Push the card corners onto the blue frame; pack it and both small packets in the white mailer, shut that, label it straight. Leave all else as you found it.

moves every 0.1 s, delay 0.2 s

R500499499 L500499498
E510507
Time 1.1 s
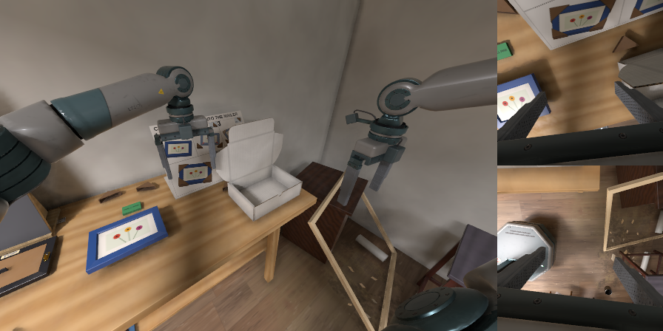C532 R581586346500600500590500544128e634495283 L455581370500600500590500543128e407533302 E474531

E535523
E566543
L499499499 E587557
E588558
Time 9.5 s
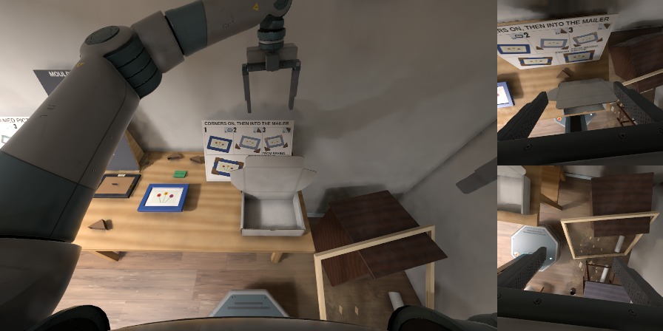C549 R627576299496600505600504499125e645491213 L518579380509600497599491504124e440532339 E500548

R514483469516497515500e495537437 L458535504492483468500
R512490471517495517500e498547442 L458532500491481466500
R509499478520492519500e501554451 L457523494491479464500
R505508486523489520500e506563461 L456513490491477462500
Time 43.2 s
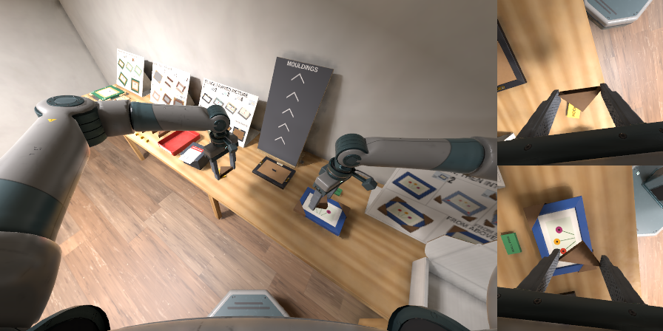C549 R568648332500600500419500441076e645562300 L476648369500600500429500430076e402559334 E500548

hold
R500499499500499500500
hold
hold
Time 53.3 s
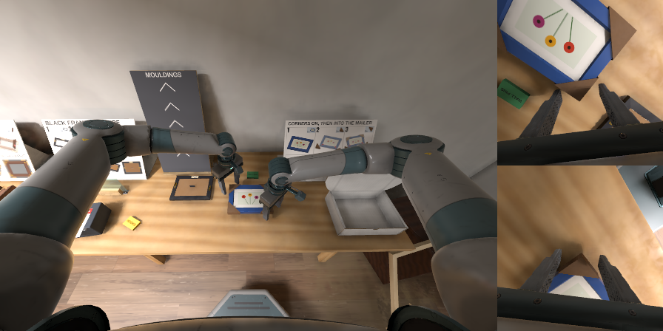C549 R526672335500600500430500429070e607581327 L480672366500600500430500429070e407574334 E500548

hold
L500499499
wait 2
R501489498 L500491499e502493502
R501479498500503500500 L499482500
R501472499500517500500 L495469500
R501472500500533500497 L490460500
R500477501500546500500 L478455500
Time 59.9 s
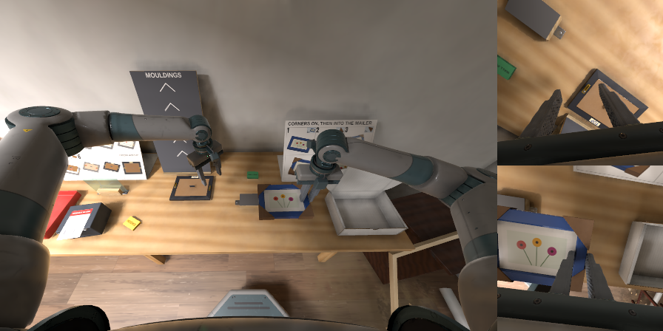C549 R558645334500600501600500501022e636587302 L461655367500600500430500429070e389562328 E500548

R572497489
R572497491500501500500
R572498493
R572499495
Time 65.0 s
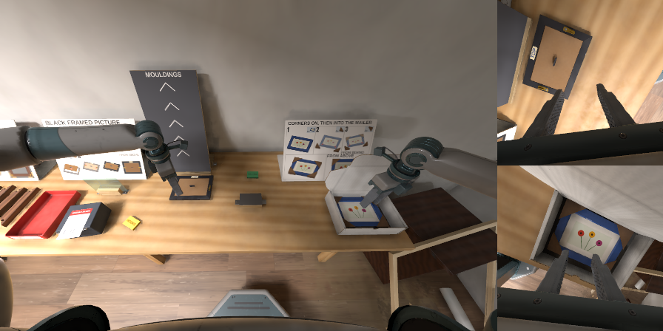C549 R612649332501600501595499532043e663570263 L426649351500600501558500419063e358559303 E500548

R426500499499481501504 L447500474499442500500e471499451
R426500504500481501500 L447500474500442500500e474499450
R427499509500481500504 L448502473500442500500e478499452
R429499516500482500500 L450508474500441500500e481500454
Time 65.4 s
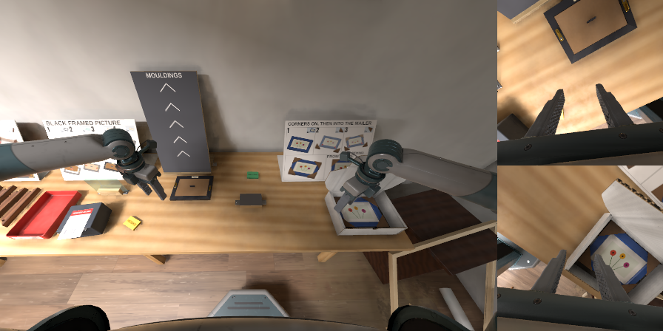C549 R587650330500600500585500553052e655579279 L408650342500600500597500475060e347560286 E500548

R430499521500482500504 L453517476499441500500
R433499529500481500500 L457527478499442500500
R436499534500481500500 L463532481500445500500
R439499540500481501500 L471530485500454501500
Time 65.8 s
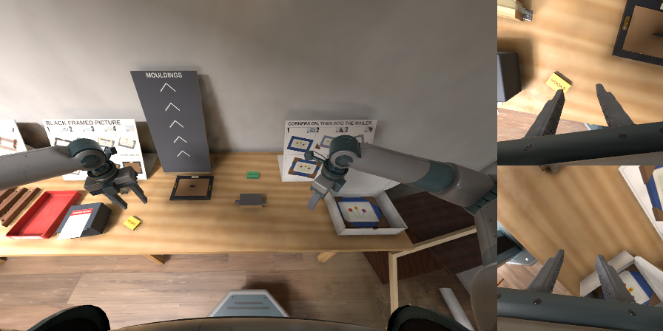C549 R563650335500600500571500570060e640587300 L390653334501600500590499543060e340560269 E500548

R443499544500481501500 L479524489500465501500
R447499549501481501500 L488513493500479501500
R450499552501482500500
R453500555501482500500 L500500498
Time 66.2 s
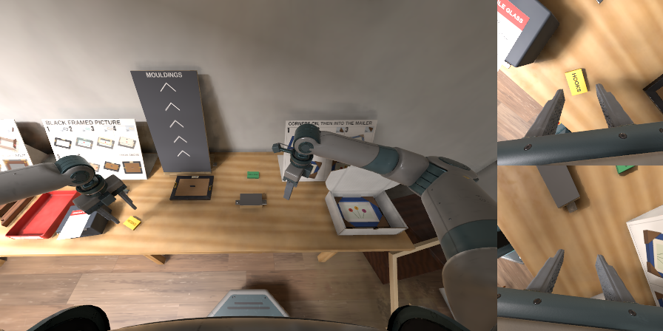C549 R541650348500600499553500585060e620589317 L379663328500600500552500586060e338562261 E500548

R455501557501481501500
R459508557502481501500
R462517556502481501500
R468528550502482500500
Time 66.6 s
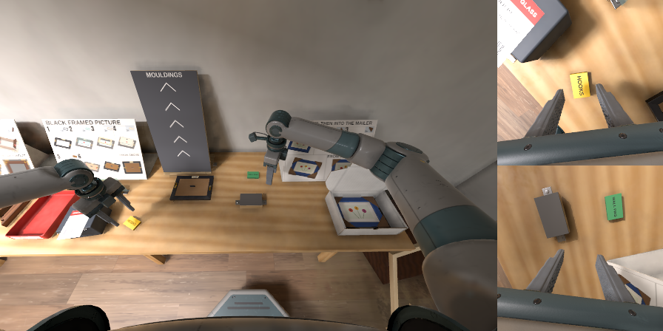C549 R524650367501600499533501594060e599587328 L378665327500600500544500590060e338562260 E500548

R473534544502484500500
R481531533502487500500
R487524523502491501500
R494514513502495501500
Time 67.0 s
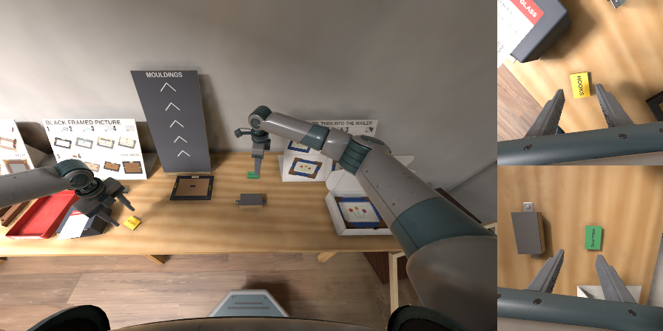C549 R512658385501600499512501599060e580587334 L378665327500600500544500590060e338562260 E500548

hold
hold
hold
hold
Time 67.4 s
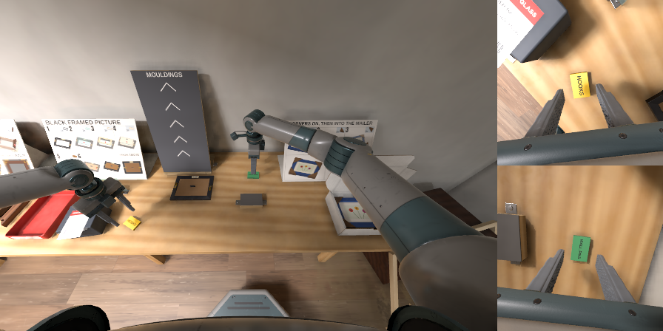C549 R508664391500600500504500600060e572589334 L378665327500600500544500590060e338562260 E500548

hold
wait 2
R503499499
R504499499 L502499499
hold
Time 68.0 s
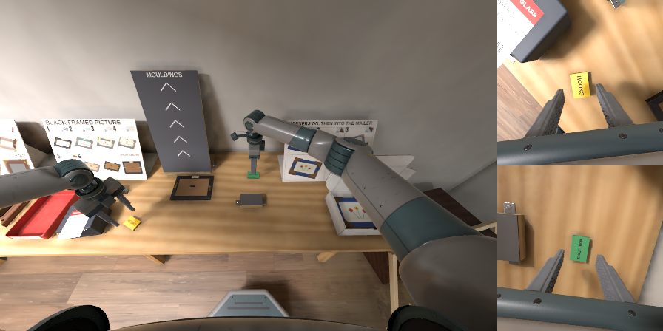C549 R508665391500600500504500600060e572589334 L378665327500600500544500590060e338562260 E500548

hold
hold
R500508499500499500500e494501500 L502508498
R499518498 L503517498
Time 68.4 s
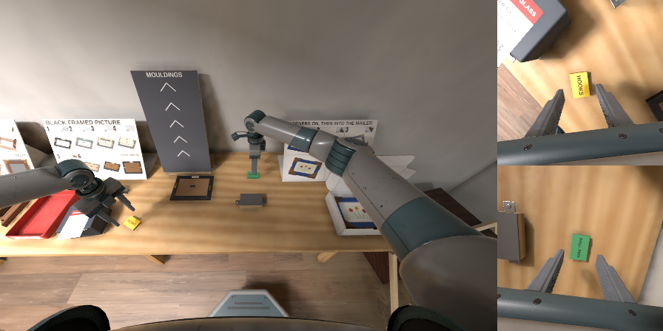C549 R509665391500600500504500600060e572589334 L378665327500600500544500590060e338562260 E500548

R498528498 L503527498
R499532498 L502530498
R500529499 L501528498
R501523499 L501522498e504507511
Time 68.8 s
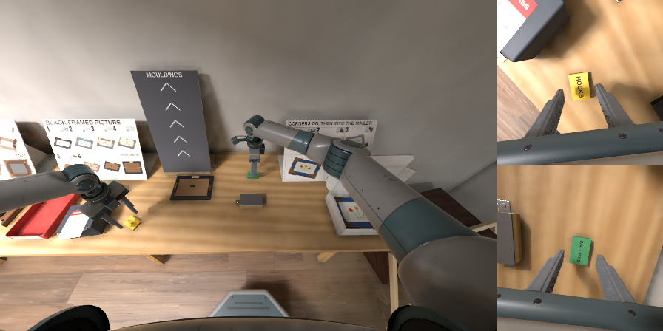C549 R508671391500600500503500600060e571591334 L379671327500600500544500590060e339564262 E500548

R501513499 L501513499e503503509
hold
hold
R501499499500500500475 L501499499500500500475
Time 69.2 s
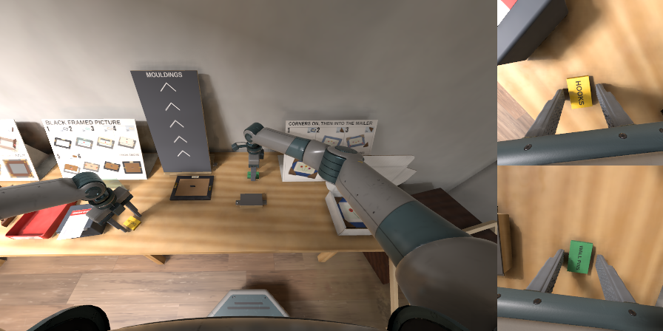C549 R508679391500600500503500600060e568595332 L379679327500600500544500590060e340566265 E500548

hold
hold
hold
hold
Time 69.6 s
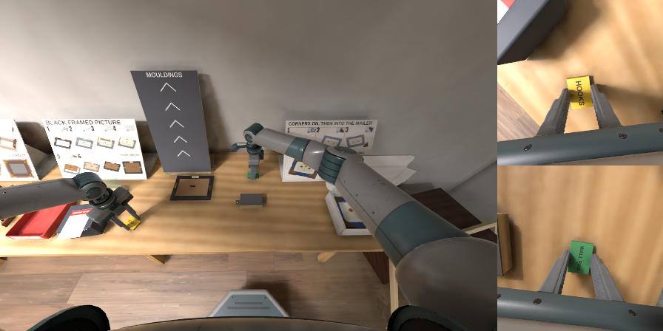C549 R508679391500600500503500600039e568596332 L379679327500600500544500590039e340566266 E500548

hold
R501490498 L501489499
R501479498500501500500 L502478499500501500500
R502463494500510500500 L506462501501506500500
R504452488500520500500 L512451504500512500500
R508446477500534500500e527483503 L523446508500520500500
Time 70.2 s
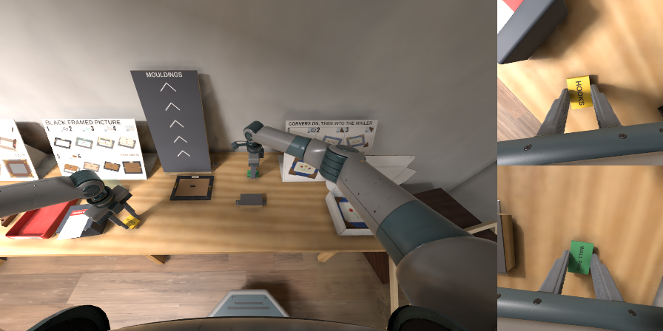C549 R508675391500600500504500600039e569594332 L379675327500600500545500589039e340565264 E500548

R512447466500543500500e533487500 L533446514499526500500
R515453455499550501500e537494496 L543453519500530500500
R517461449499552501500 L551461523500531500500
R519473442498553501500 L557473525500531500500e521496553
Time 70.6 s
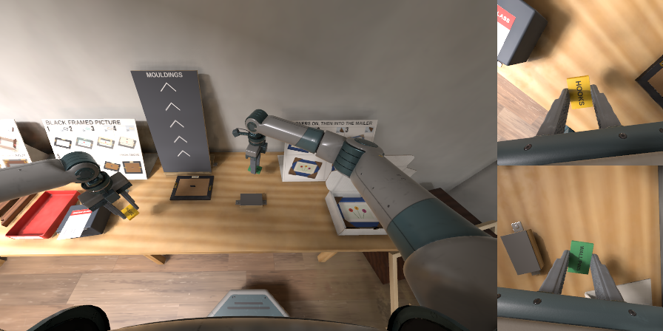C549 R510658383500600502543498590039e579589334 L387657331500600500565500576039e339561264 E500548

R520483436498554500500 L562484527500532500500e527496561
R521492435498552500500e533510485 L565491528500532500500e533499564
R520496438499548500500e532501488 L566494529500532500500e537502563
R517497449499539500500e527491493 L563495528500530500500e540503558
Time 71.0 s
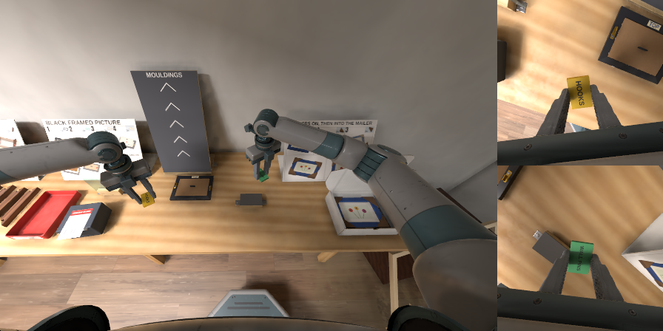C549 R516649364500600501588500548039e592591329 L406649339500600500589500546039e345560280 E500548

R512498460498529500500e519493495 L559496526500528500500e539502553
R507499475498518500500 L548496521501522499500
L536497516501517499500
L522498509501510500500
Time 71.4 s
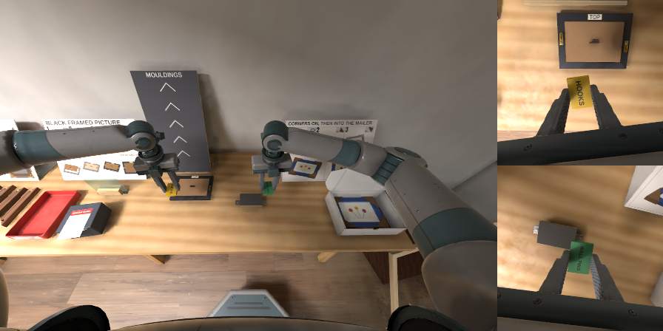C549 R521648347500600501600500505039e602591326 L427648349500600499599500512039e357560300 E500548

hold
hold
hold
hold
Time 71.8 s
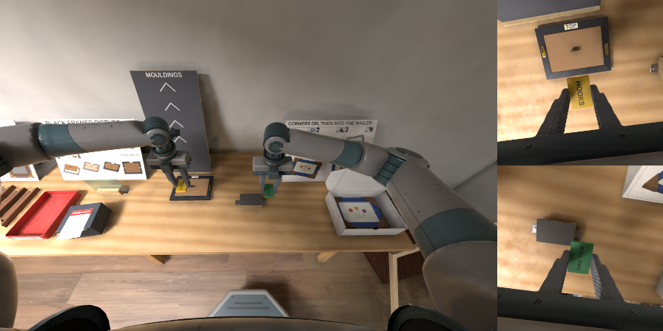C549 R521648346500600500600500501039e603591325 L434647352500600500600500501039e364560308 E500548

hold
B500499500
B498494500
B494486500
B491477500
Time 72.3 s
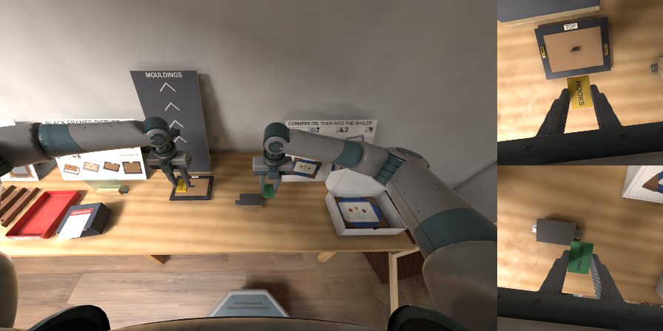C549 R521648346501600500600499501039e603591325 L435647352500600500600500501039e364560308 E500548

B488469500
B485461500
B482455500
B480449500
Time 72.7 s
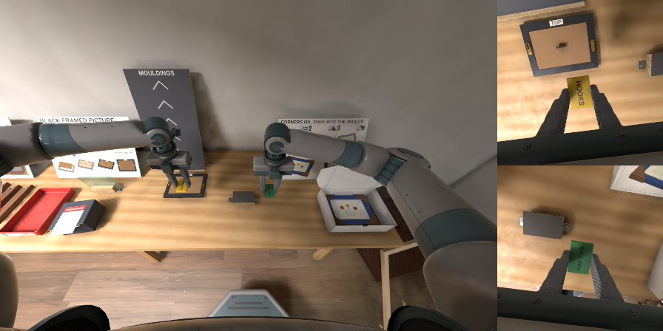C549 R522648345501600500600499501039e602591326 L435647352500600500600500501039e363560309 E500548

B478444499
B477440499
B476437500
B475435500
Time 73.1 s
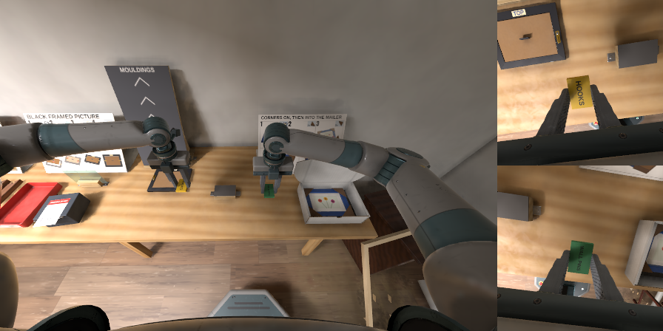C549 R522648345501600500600499501039e600591326 L435647352500600500600500501039e362560309 E500548

B474435499
B474435499
B475436500
B476439500
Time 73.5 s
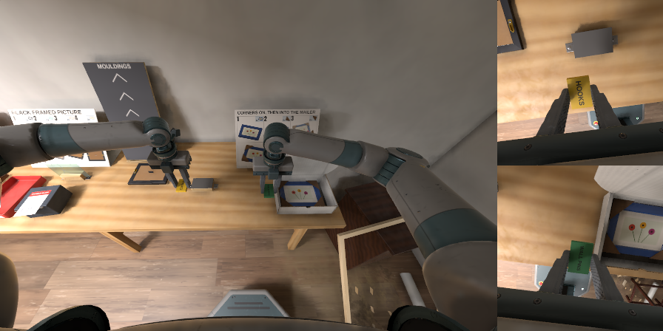C549 R521648346500600500600500501039e599591327 L434647352500600500600500501039e360560309 E500548

B478443500
B480448500
B482453500
B484459499
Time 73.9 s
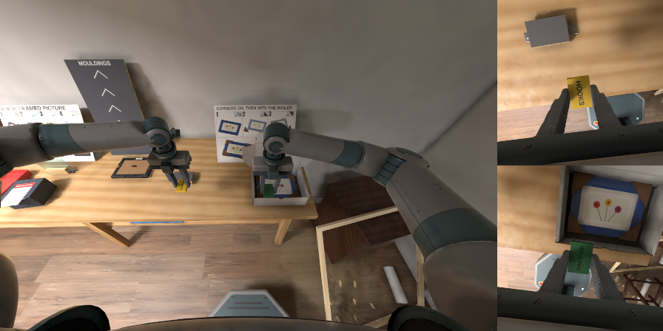C549 R521648346500600500600500501039e599591327 L434647353500600500600500501039e361560309 E500548

B487467499
B490475500
B493483500
B496491500
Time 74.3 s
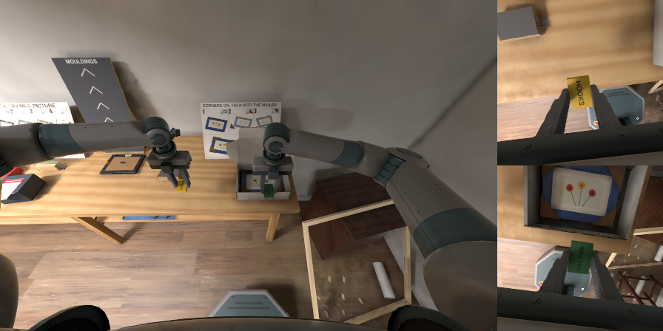C549 R521648346500600500600500501039e600591326 L434647353499600500600501501039e362561309 E500548

hold
hold
hold
hold
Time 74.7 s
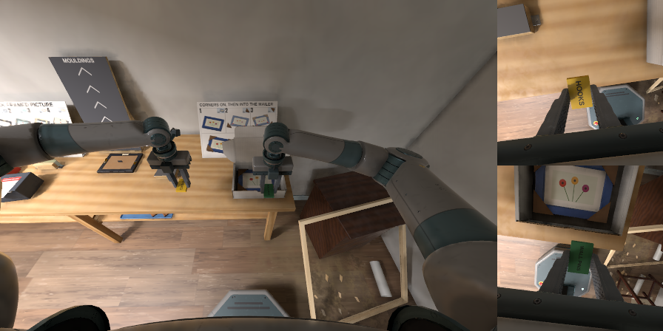C549 R521648346500600500600500501039e602591325 L434647353500600500600500501039e364560308 E500548

hold
hold
hold
hold
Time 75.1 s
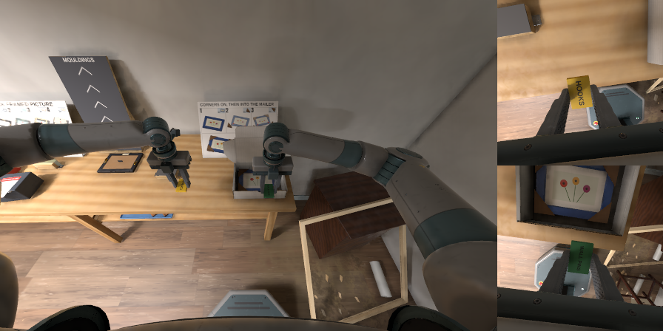C549 R521648346500600500600500501039e603591325 L434647352500600500600500501039e364560308 E500548

R500499500
R501499507
R501500517
R501501532
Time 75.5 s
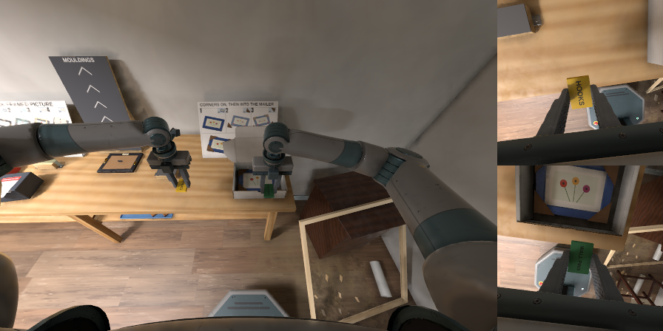C549 R521648346500600500600500501039e603591325 L434647352500600500600500501039e364560308 E500548

R501501544
R502502555501499500500
R502504560
R502511557
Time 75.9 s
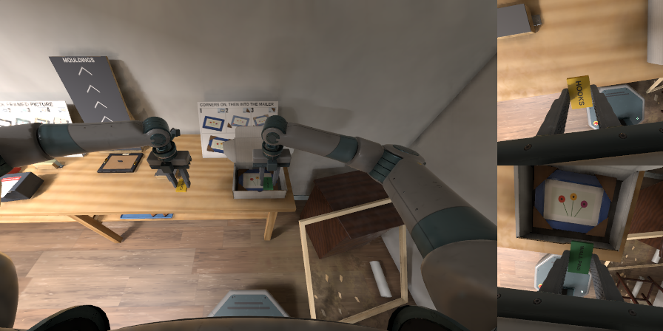C549 R521649357501600499600499501039e601590327 L434647352500600500600500501039e364560308 E500548

R502518549
R502520536
R502518524501499501500
R502511512
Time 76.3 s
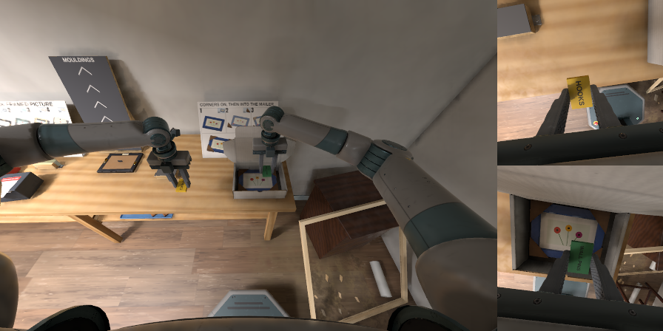C549 R522653376501600499600499502039e594588330 L434647352500600500600500501039e364560308 E500548

hold
R501501500501500500500
hold
hold
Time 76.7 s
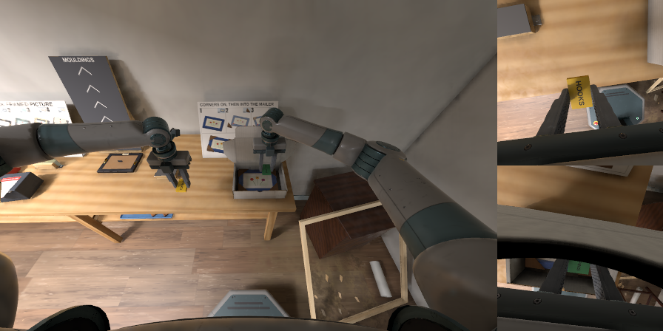C549 R522657381500600500600500502039e591589330 L434647352500600500600500501039e364560308 E500548

hold
hold
R500507497
R499516495e497506499
R500527495
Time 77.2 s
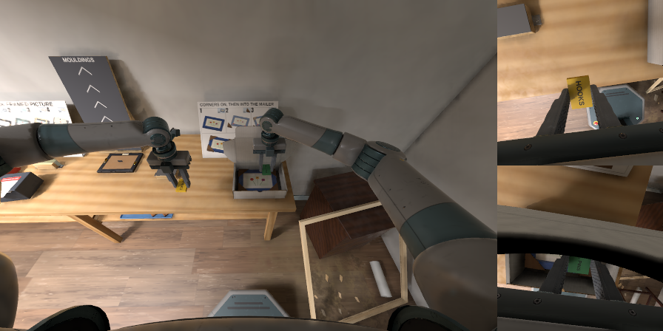C549 R522657381500600500600500502039e591590330 L434647352500600500600500501039e364560308 E500548

R500532497
R501532498
R501528498
R501522498
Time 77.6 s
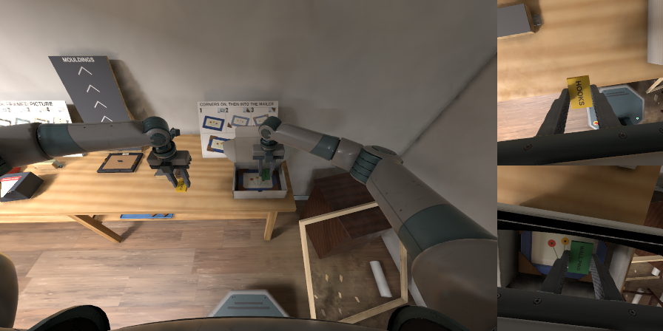C549 R522666380500600500600500502039e590593329 L434647352500600500600500501039e364560308 E500548

R501516499501501500510
R501509499500501500507
R501504499
hold
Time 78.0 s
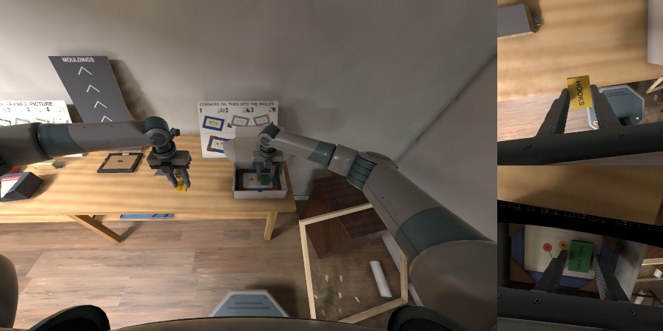C549 R522674380500600500600500502049e589597328 L434647352500600500600500501039e364560308 E500548

hold
hold
R501490499 L510499502
R501479499 L520499506
R501465499 L535500512
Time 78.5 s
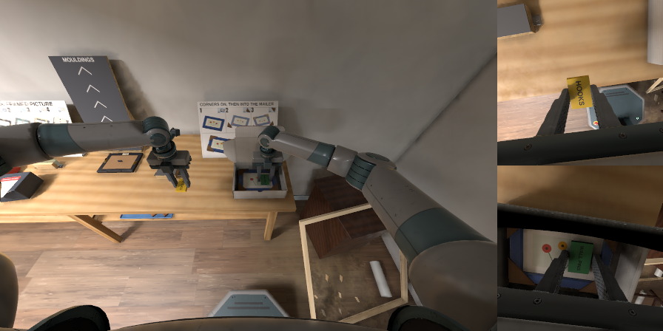C549 R522675380500600500600500501046e589598328 L435647352500600500600500501039e364560308 E500548

R503457499500499500497 L547500517
R509451497500493500500e513473506 L558501521e549504539
R518448495500485500497 L564501524e557504541
R531448490500475500500 L567501525e561505539
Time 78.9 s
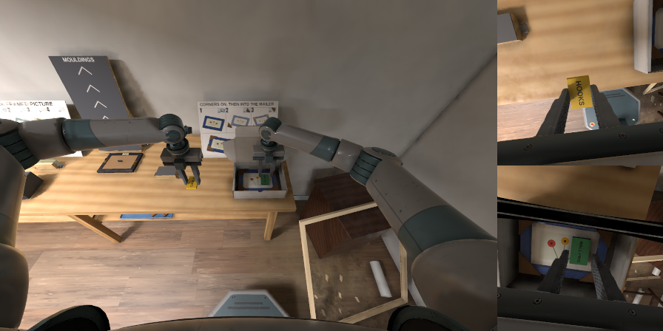C549 R522663380500600500600500502043e591594329 L447647357500600500600500501039e372562315 E500548

R541449488499467500495 L568500525e562506535
R547449489499462500500 L569500524e563506531
R547448493499459500496 L568501524501499499500e566506528
R542447501499454500500 L567502525
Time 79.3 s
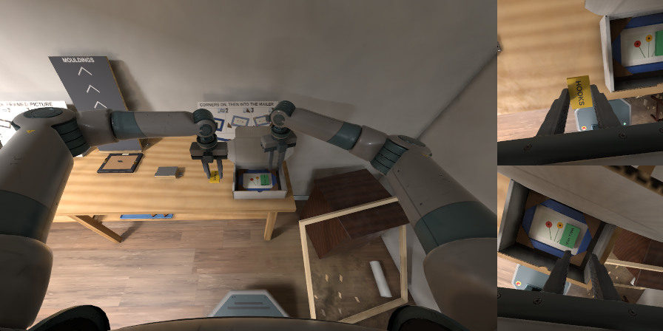C549 R532646377500600501595500532035e601583329 L469648366499600499600501501039e391563328 E500548

R536448510499450500496 L566503525
R529449519500447499500 L560510522
R523452527500446499500 L551517519
R513461535500452499500 L537520514
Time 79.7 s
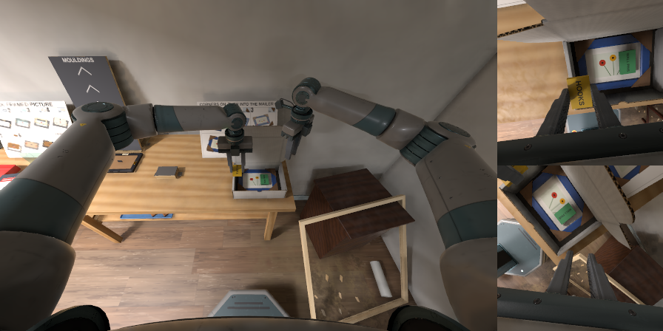C549 R546628378499600500564500577027e612571326 L492649374500600499600500502039e414565337 E500548

R503473541500460499500 L524518509
R493490542500469500500 L512512505
R489503537501477499500
R489514524501486499500
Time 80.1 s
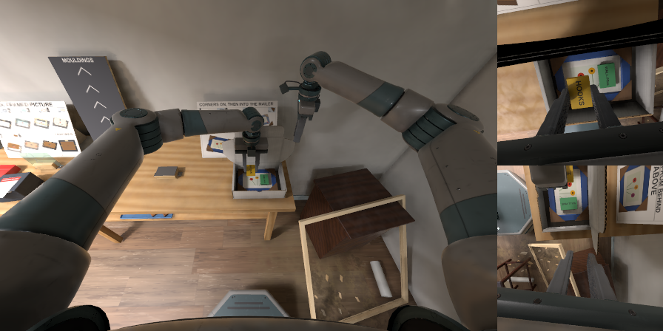C549 R550616391499600499514501599027e609562328 L505656379500600500600500502039e430570339 E500548

R491519512
R494515503
hold
hold
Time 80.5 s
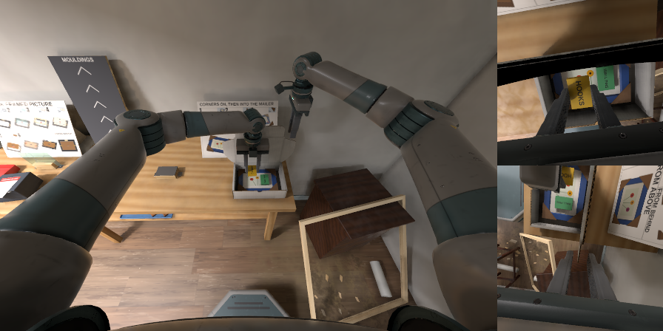C549 R548620399500600499498501600027e601562332 L506657379500600500600500502039e432571339 E500548

R499500498
hold
hold
R499499499
L499499498
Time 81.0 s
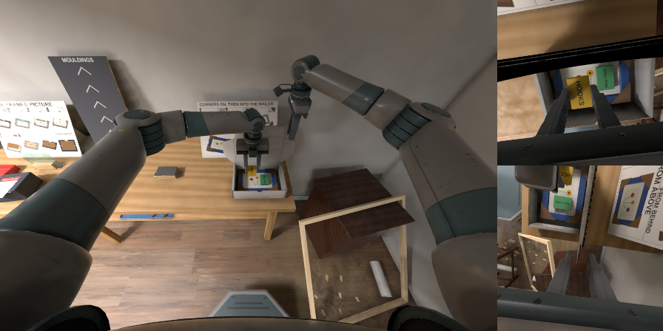C549 R547622399500600500498500600027e600563332 L506657380500600500600500502039e432571339 E500548

L498499498
hold
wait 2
L499508498
L500517498
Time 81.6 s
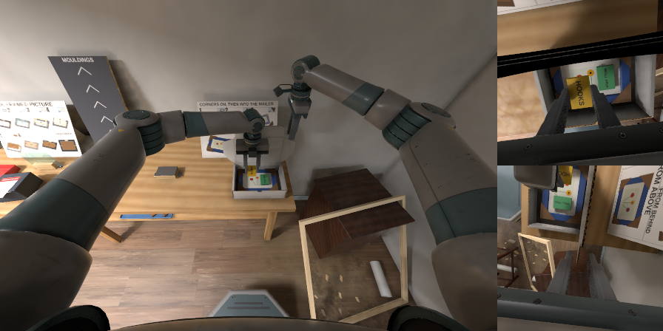C549 R547622399500600500498500600027e600563333 L505657379500600500600500502039e432571339 E500548

L500528498e510516498
L500532499
L500532499
L499529499
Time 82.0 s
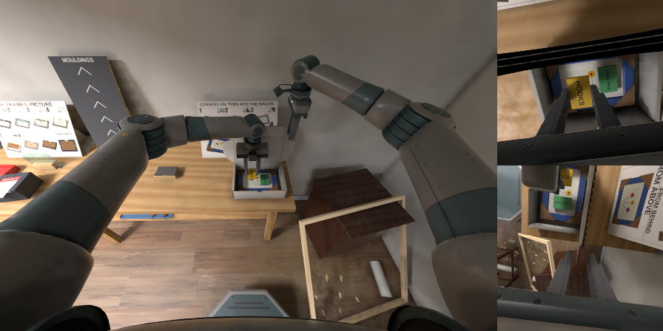C549 R547622399500600500498500600027e600563333 L505663379500600500600500502039e433574339 E500548

L499522499
L499517499500500500510
L499509499500500500507
hold
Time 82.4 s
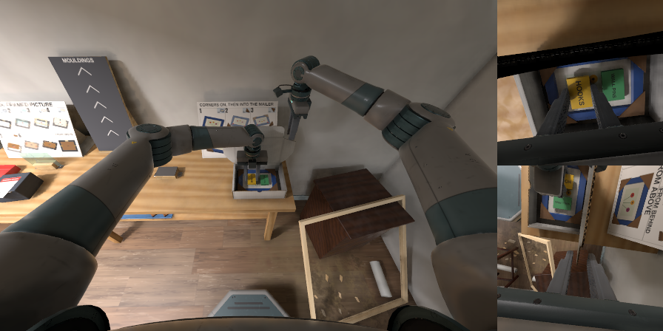C549 R547622399500600500498500600027e600563332 L505673379500600500600500502039e435580337 E500548

hold
hold
hold
hold
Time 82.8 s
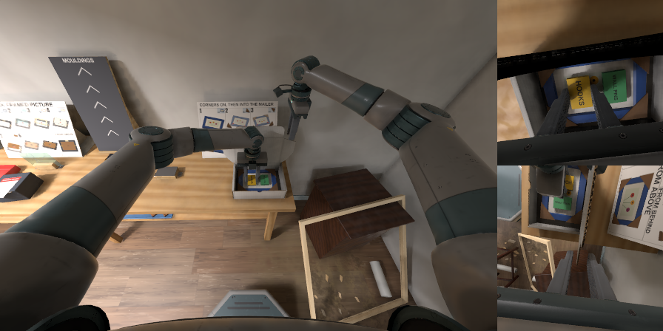C549 R547622399500600500498500600027e600563333 L505675379500600500600500502040e435582337 E500548

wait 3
L500489499
L499478498501501500500
L498461498502503499500e489477505
L495449494503507497496e478470505
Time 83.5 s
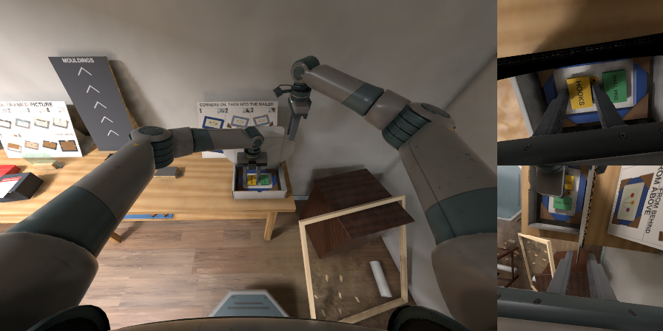C549 R547622399500600500498500600027e600563333 L505675379500600500600500502046e435582337 E500548

L484445486506515494500e453467500
L472449474509522491496
L460457465511527489500
L454462461511528488496
